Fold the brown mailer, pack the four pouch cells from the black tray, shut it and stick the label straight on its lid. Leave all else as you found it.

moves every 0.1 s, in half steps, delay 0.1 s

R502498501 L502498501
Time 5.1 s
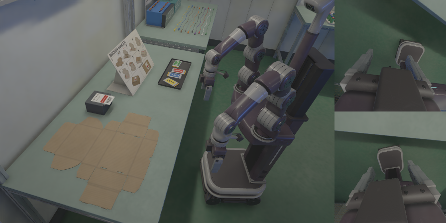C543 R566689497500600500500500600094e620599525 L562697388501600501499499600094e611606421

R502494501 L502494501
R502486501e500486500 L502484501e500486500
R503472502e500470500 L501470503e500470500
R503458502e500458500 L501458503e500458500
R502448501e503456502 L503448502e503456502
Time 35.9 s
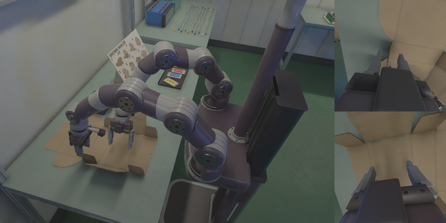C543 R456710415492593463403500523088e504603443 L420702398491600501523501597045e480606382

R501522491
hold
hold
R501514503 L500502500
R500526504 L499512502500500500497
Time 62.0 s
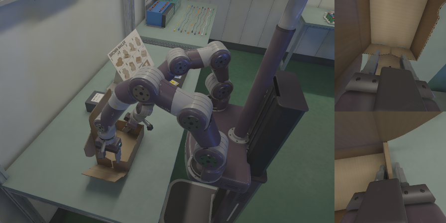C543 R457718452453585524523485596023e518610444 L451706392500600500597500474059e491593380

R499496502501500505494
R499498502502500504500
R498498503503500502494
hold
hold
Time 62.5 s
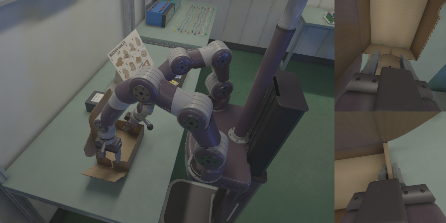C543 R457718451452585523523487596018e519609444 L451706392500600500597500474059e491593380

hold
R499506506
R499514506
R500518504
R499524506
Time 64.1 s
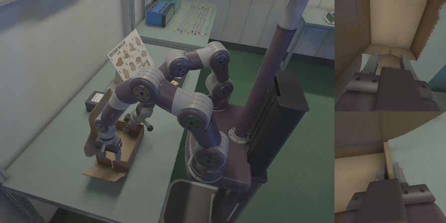C543 R457719452454584528522480596027e517611443 L451706392499600500597501474059e491593380

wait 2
L511470490501486503496
L518426483502470504500
L519404484508446507500
R499514506504502505500 L519416481510424506496
R497492501493500508500 L507446469512412503500
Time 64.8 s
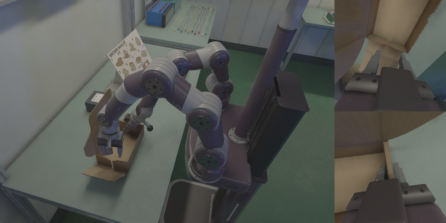C543 R457719452454584528522480595027e517611443 L455692389495600503600505502051e499584376

R495468497482500510496 L492470455513410501496
R493466496485500510500 L488484446514412499500
R499482497494500506496 L490488443514414499496
L486494438512416500500
R500498500501500503496 L476502432510424499496
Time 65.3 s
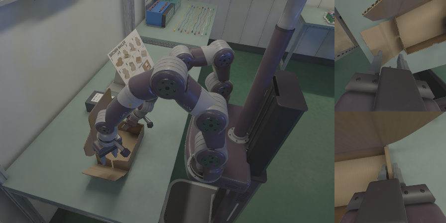C543 R456715452451585520523491597019e521608446 L454685378490599509572501569043e506578367

L464516417508436498500
R499498502502500501496 L453532408505452496496
R502500501 L451558426504466500500
L459574456503480507496
L476552481500490507500
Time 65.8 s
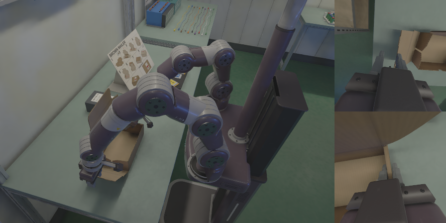C543 R456715451450584519523491597016e522608446 L443694357487599511525493596031e497584357

L493518496498498503496
hold
L503498502499502502496
hold
L502500501500500500497
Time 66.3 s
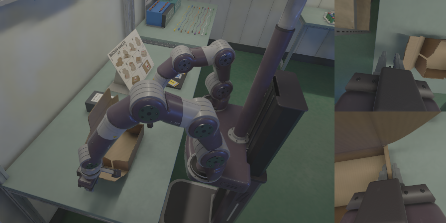C543 R456715451450584519523491597015e522608446 L441699355484598510523494597023e493589355

hold
hold
L502498501
hold
L502496501
R501502503
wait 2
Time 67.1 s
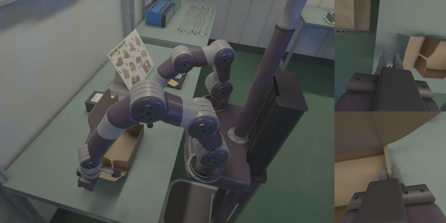C543 R456715451450584519523491597016e522608446 L440699355484598510523494597020e493589355

hold
L513492555516500496520
L524486603533500492540
L522488610542500488538
L517498592547500489533
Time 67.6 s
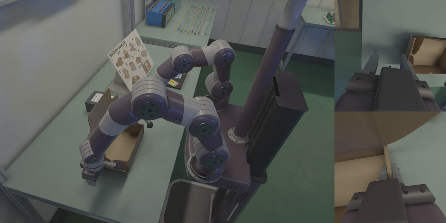C543 R456715452450584519523491597016e522608446 L443696368488596524523479595069e494588358

L509516578541500490500
L507522570534500495497
L511522570524500496500
L516522573518500497497
L515516572507500500500
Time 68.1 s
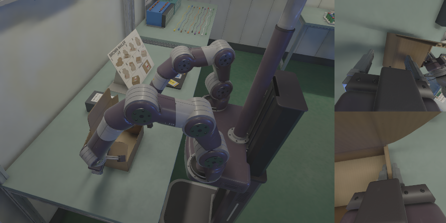C543 R455715452449584519523491597016e522608446 L445700386494586550520452585089e489595359

L513514564492500502497
L509518543465500507500
L504524521443500512497
L500524507444500515500
L497524501457500513497
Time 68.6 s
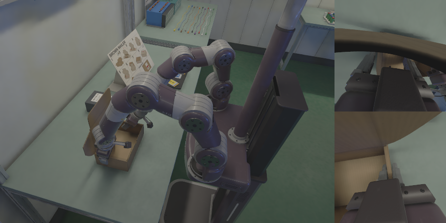C543 R456715452449584519523491597016e522608446 L447706399490596528522475594080e490594373

L498526496463500510500
L496526491468500514497
L495526485475500518500
L494522482484500523497
L496514484492502528500
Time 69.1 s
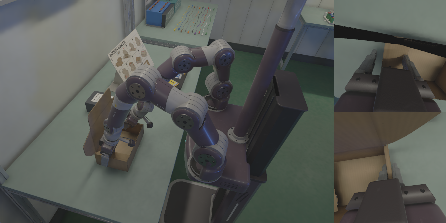C543 R456715452449584519523491597016e522608446 L446713397478597500523505597071e489595385

L498508485497502531497
L501502487501502529500
L501498491504502524497
L500494493505502522500
L501494491505502522497e549524478
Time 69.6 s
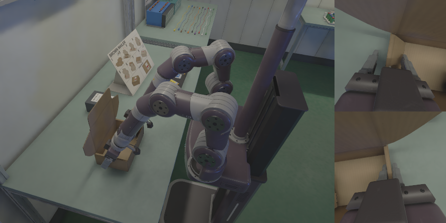C543 R456715452450584519523491597016e522608446 L445715394456590500523510597065e506606379

L502494492504502516500e526510488
R502500501503500499500 L502498497502502508497e509502496
L501498498501500503500
L501498498500500500497
hold
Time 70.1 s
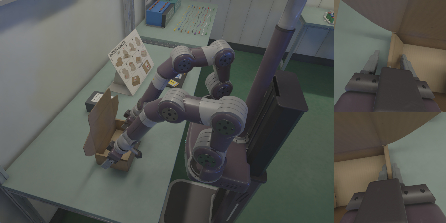C543 R456715452450584519523491597016e522608446 L445714394446584504523510597057e513609376

L501500498500500500497
hold
L501498498499500502497
hold
L501498498500500500497
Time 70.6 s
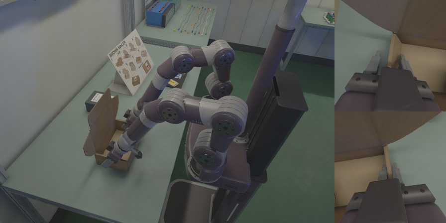C543 R456715451450584519523491597016e522608446 L445714393446584505523510597052e513609376

L501500498500498500494
L501500498500498500494
L503498499500500500494
L503498499498500499494
L501498498497500501494
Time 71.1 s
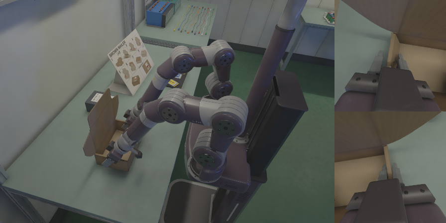C543 R456715451450584519523491597016e522608446 L445714394446584505523509597038e513609376

R502500504 L501500498499500502494
L499500497499500502494
L500498496500500500494
L500498496497500501494
hold
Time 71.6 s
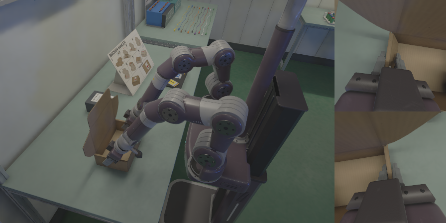C543 R455715451450584519523492597016e522608446 L445714394447584505523508597029e513609376

L501500494495500501494
hold
L500502493495498501500
L500500493495498501494
L501500494495500501494
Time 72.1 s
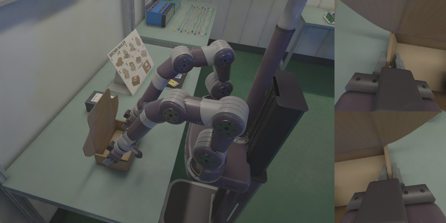C543 R455715451450584519523492597016e522608446 L445714394447584506523507597024e513609375

hold
L501502494495498501494
L501502494495498501494
hold
L499502495492500502500
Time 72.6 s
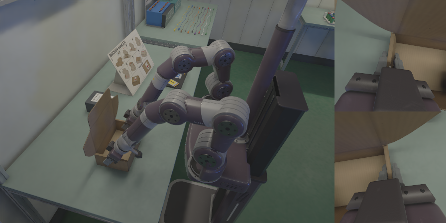C543 R455715451450584519523492597016e522608446 L445714394447584507523506597021e514609375

L499502495492500502494
L500500496
L501496494
L500494496492498502504
L500492496
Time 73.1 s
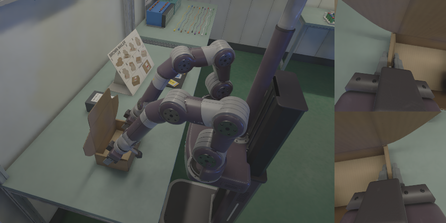C543 R455715451450584519523492597016e522608446 L445713394447584507523506597019e514609375

L500494496493500500504
L500496496495500501500
L502500497493500503504
hold
L502498497495500501504
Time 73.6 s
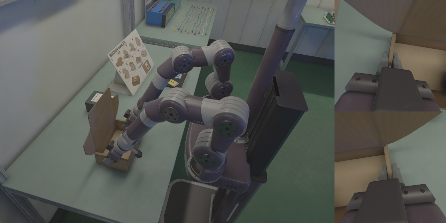C543 R455715452450584519523492597016e522608446 L445713394447584506523507597015e514608375

hold
L501498498495500501504
hold
L501498498496500502510
L502508497495500501509e490502508
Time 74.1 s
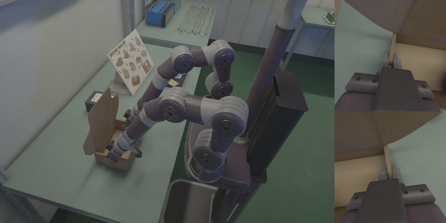C543 R455715452450584519523492597016e522608446 L445712393447584505523508597015e513608375

L502522497492500502500e482510515
L503530495492500502500
L502530492492500502500
L501524491493498500494
hold
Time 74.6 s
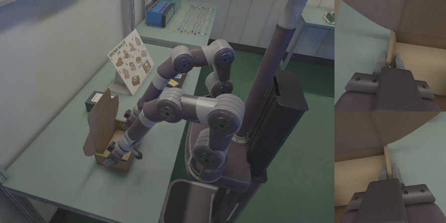C543 R456715452450584519523492597016e522608446 L445716394445583502523513596025e511610377

L501514494496500500494
hold
L502508497497500501494
hold
L503508495496498500494
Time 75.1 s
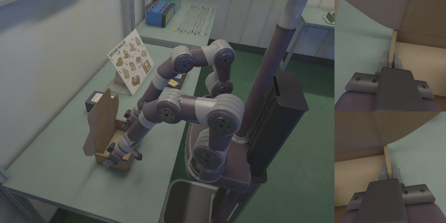C543 R456715452450584519523491597016e522608446 L444717393445584502523513596017e511611377

hold
hold
L503514495493498500506
L503522495e483510513
L503528495e482514515
L503534495495498501506e483518513
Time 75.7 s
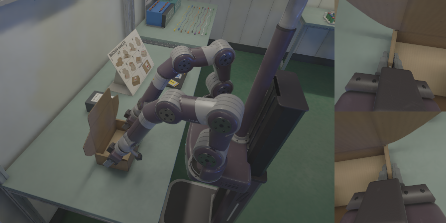C543 R456715452450584519523491597016e521608446 L444717393445584502523513596017e510611377

L503534495e484520514
L503530495491498499510e483516516
L502528492490498501504e484518514
L501524494488498504500e489518514
Re498500499 L500522493489498507503e491518515
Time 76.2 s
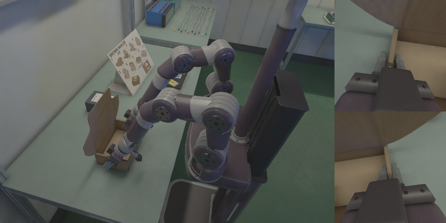C543 R456715452450584519523491597016e522608446 L445720393447585500523514596023e507611379

L500522493489498507500
L500520493491498506500
hold
hold
R498494503503500499514 L502488501510496503503
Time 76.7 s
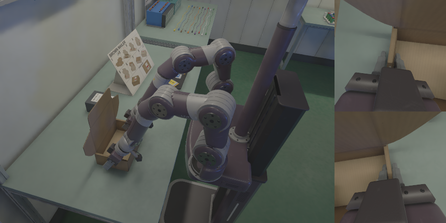C543 R456715452450584519523491597016e522609446 L445720392446584496524520595027e505610381

R500488504 L503460507520496498500
R503482502500500496500 L502452508516498496500
R508478498496500491500 L510462503507498492500
R511480497496500488500 L511474502502498489500
R509480496496500488500 L509478501500500488500
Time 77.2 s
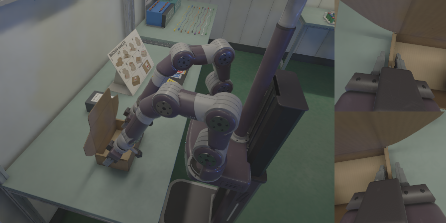C543 R456712452451585519523491597030e521604446 L445713393449586504523509597030e508603378

R509480496493500489500 L510478499500500488500
R509478496493502489500 L512478500501498487500
R511478497495502490500 L512478500499498486500
R509480496495500490500 L510478499499500486500
R509480496495500490500 L510478499501500487500
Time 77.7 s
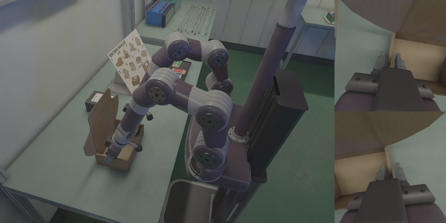C543 R458706451462591514522494597030e516594447 L448707393460592504523506597030e502593379

R509478496496500488500 L509476501500498488500
R512478496495500490534 L513478498498498487500
R515484502495502490500 L519484493500500488500
R520486510495504490500 L523488486501500491500
R524486510495504492500 L522488479500500493500
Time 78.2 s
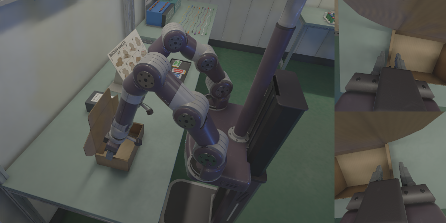C543 R461702450470595510522496598048e512586448 L451701393470595503523504597030e495582381

R524486510495502492500e513490513 L522488479498500492500e511490486
R523488512495502492500e518494513 L521486480499500490500e519492484
R524490510496504491500 L524488480498500487500
R523484512496504491512 L530480478499500486500
R546490535495508492500 L553480455502502485500
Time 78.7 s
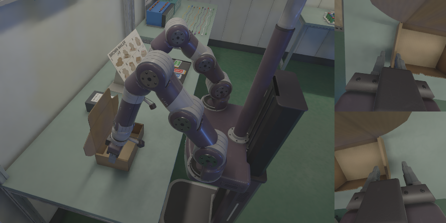C543 R467698453478597507525499597064e515583451 L455698387475597502523504597030e497579377

R573496561497512493500 L573484423501502491500
R562498552498510496500 L585486399499500495500e538472441
R530500523e509496512 L587486391497500493500e557480437
R507500504e495500504 L584488389498500492500e572490439
Re495498501 L588492387496500491500e579496443
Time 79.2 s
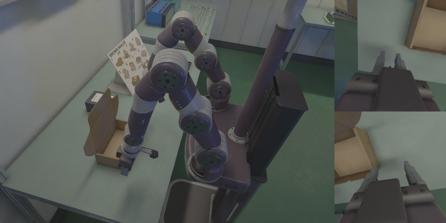C543 R479697463483598505531501595076e520579458 L473693368484599503523501597030e508572365

L592492387496500491500
L591492389495502492500
L591492389494502491500
L593492390495500490500
L593492390495500490500
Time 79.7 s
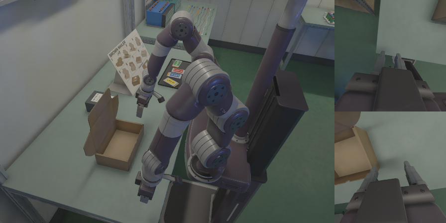C543 R479697463484598505531500595076e519579458 L495691341489599503525500597030e527571353

L593492390493500489500
L593490393493500489500
L593490393495500490500
L593490393495500490500
L590490395495500490500
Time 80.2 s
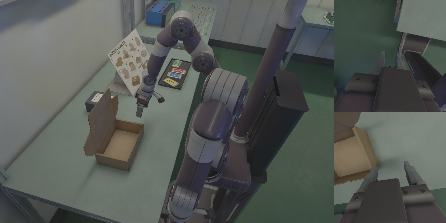C543 R478697463484598505531500595076e519579458 L516688316494600502525500597030e536570343

L563492428495500490500
L530496469
hold
hold
hold
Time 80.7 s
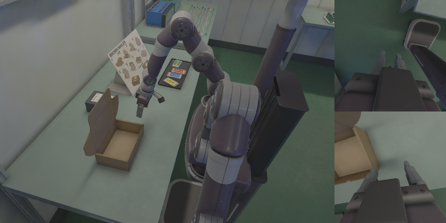C543 R479697463483598505531500595076e519579458 L530687299499600500525500597030e539572336

R502492501 L503492499
R502480501e500482500 L502480501e500482500
R502466501e497466501 L502466501e499466497
R502456501e498456499 L502456501e499456497
R502446501e507452500 L502446501e503454507
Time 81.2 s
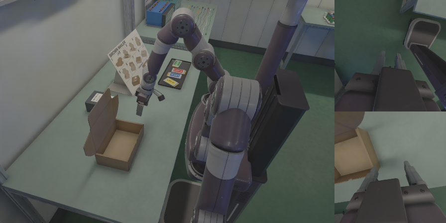C543 R479694463483598505531500595076e520575458 L530684299500600499525501597030e539568337

R502446501e507452500 L502444501e502452508
R501454503e500456500 L502452501e501456503
R501456503e498458499 L502456501e501458498
R502456501e500456500 L502456501e501456498
R502456501e500458500 L502456501e501456498
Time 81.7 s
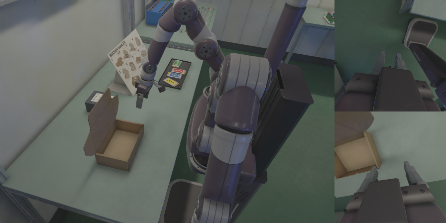C543 R479681463483598505531500595076e521562458 L531671299500600499525501597030e540556338

R502458501e498458499 L502458501e501458498
R502456501e498458499 L501456503e500458500
R502458501e498458499 L501456503e499456497
R502466501e493464500 L502464501e498460492
R502478501e488476500 L502480501e497474489
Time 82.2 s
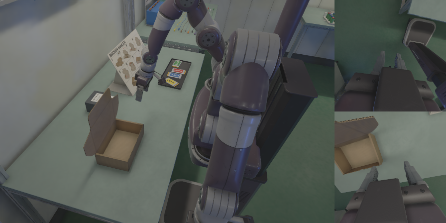C543 R479669463483598505531500595076e521551457 L530658299500600499525501597030e539544338

L502492501
hold
hold
R501498503
hold
